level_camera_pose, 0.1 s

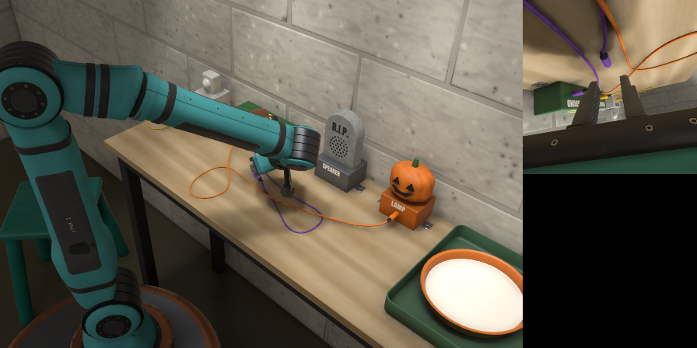R -3 817 1089, -38 68 63, -86 0 -52, 28. Camera 871, 0 61 79, 100 0 0
R499704522462568563414500448028

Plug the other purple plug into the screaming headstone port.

R498709524463568563414501448022
